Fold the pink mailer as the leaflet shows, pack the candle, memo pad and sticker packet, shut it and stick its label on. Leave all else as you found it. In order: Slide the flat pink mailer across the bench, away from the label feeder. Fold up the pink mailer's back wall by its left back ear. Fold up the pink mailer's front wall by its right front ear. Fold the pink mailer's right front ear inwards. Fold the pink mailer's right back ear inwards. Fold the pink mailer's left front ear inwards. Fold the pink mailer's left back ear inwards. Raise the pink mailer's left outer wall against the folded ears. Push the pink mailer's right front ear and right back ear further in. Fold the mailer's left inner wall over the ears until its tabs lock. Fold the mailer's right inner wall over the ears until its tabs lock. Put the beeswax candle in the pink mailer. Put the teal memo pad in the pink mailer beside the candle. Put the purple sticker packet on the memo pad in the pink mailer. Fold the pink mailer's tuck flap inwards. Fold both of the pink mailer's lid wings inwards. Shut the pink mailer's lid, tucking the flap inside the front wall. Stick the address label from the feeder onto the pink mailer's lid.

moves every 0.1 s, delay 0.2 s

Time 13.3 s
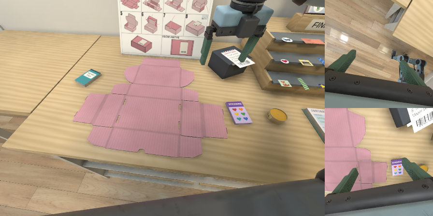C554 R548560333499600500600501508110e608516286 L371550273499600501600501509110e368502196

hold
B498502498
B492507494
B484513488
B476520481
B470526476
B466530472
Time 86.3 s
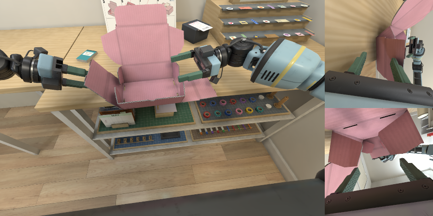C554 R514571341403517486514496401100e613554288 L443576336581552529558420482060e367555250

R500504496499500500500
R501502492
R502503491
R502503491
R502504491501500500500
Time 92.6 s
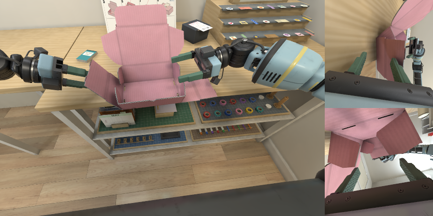C554 R514571341403518486513495401100e613555287 L443576336581552529558420482060e367555250

R501505496
R501502492
R502502491
R502503490
R502504490501500500500
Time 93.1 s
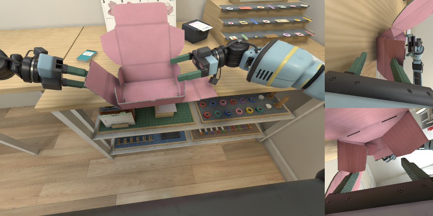C554 R514573343403517485513488402107e611554289 L443576336581552529558420482060e367555250

R501505491504500500500
R501506495506500501500
R501506498507500501486
R500505500
R500504501501500500479
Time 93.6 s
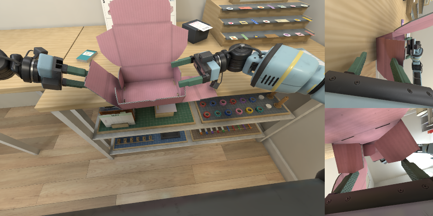C554 R515575338402517486513494401107e615556286 L443576336581552529558420482060e367555250

R500504501
R500504501500499500489
R500505501
R499504501500500499489
R499505501501501499500
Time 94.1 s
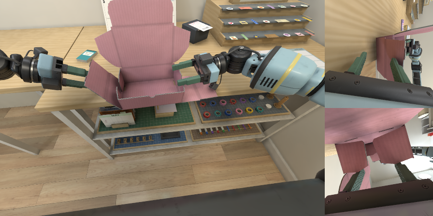C554 R515576339402517486514498401070e614557286 L443576336581552529558420482060e367555250

R500504501
R500504501501500500500
hold
hold
R500506500 L511500502
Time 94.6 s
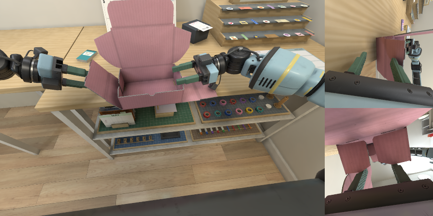C554 R515577339402517487513499401059e614557286 L443576336581552529558420482060e367555250

R500508500 L522500504e506498511
L526500505500501499500e507498513
L525499505
L525499505
L526499505
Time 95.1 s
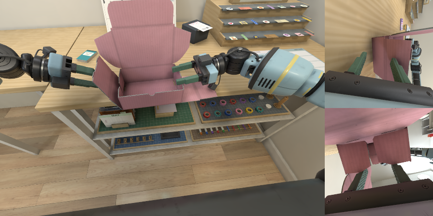C554 R515577339402517487513500401059e614558286 L450576337581551528557420482060e369555254

L526499505
L524499504
L521498504499499505500
L518499504498497512496
L513501504497495518500
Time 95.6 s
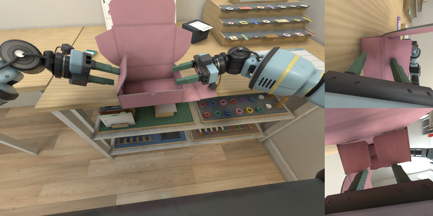C554 R515577339402517487513500401059e614558286 L464575339581551528557420482060e375555261

L508504504497493521496e514468518
L504505504497493521500e517468518
L504505504496493521500
L503505504496493521500
L502506503497493522500
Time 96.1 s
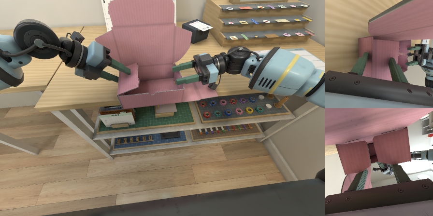C554 R515577339402517487513500401059e614558286 L469575340559574533580441491052e382541270

L502505504497493522500
L501505504496493521497
L500506503497493521500
L500506503499493520496
L499509503505495515500
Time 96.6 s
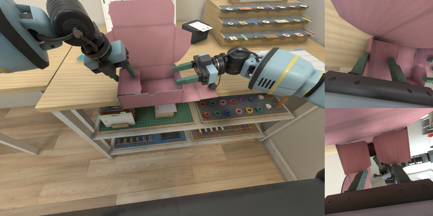C554 R515577339402517487513500401059e614558286 L470578342520592533597477506049e397529280

L498513504512497510496e509494503
L496516503516499507500
L494518502517500507500
L489516501512500512500
L487512501506500516500
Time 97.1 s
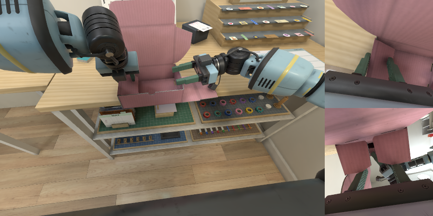C554 R515577339402517487513500401059e614558287 L470582343493588548599501513042e405523284

L491507501502500512500
L496503501500500505503
hold
hold
hold
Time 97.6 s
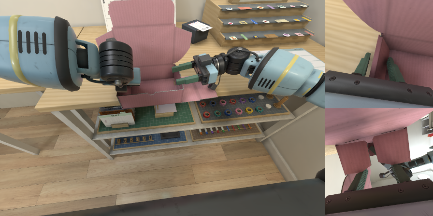C554 R515577339402516487514500401059e614558286 L466586343478578558598517514045e408523285

hold
L498502501499501500460
L498502501499502500460
L497502501500502500460
L496502501
L499504501
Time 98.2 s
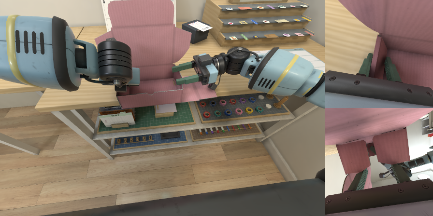C554 R515577339402517487513499401059e614558286 L466586343481579559598516511024e408523285

hold
L500505501499498500500
L501505501499498496500
L503505502500498495500
L503505502500498495500
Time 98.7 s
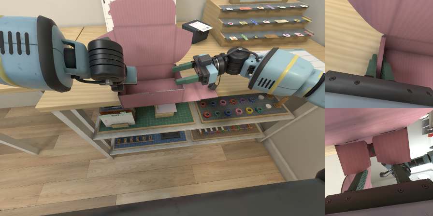C554 R515577339402517487513499401059e614558287 L466586343488579560599507510010e404524283

L503503501500499498500
hold
hold
L503504501499500500509
L503506501
L503509501
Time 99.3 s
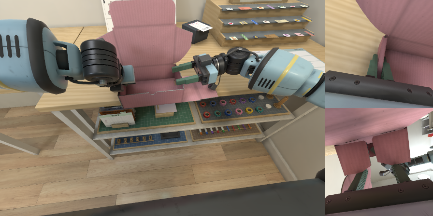C554 R515577339402517487513499401059e614558286 L466586343493580560599499512008e400526282

L503510501
L503511501500500500509
L503511501
L503509501
L503510500
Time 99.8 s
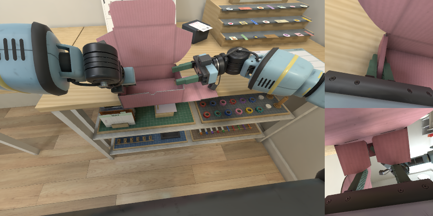C554 R515577339402517487513499401059e614558287 L466588343493580560599499512010e401528282

L502512500
L502513501
L502515501
L502516501
L502519501
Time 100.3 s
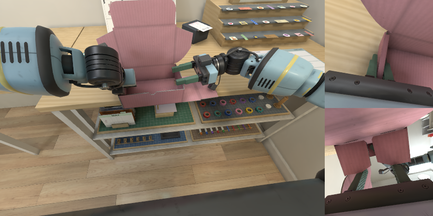C554 R515578339402517487513499401059e614558287 L466590343494580559599499512010e401528283

L502520501
L502521502
R500502502500500500500 L500501502500500500500
L501501503502500501500
hold
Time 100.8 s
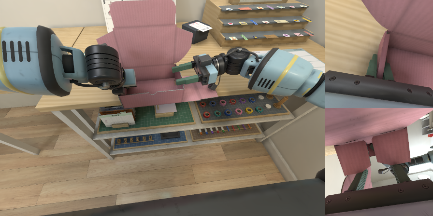C553 R515578340402517487513499401059e614558287 L466590343494581558599499512010e401529283

L501503500501500500500
hold
hold
R502493502500501499500 L502504500502500501490
R505486503500502498503
R511489504501501492500
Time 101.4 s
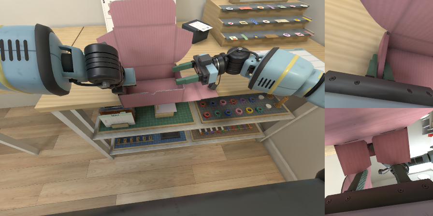C554 R515577339402517487513499401059e614558286 L466589343494581558599500512009e401528282

R518498503502500485500
R521501504503500482500
R522504504503500483500
R522513504502500490500
R520524504
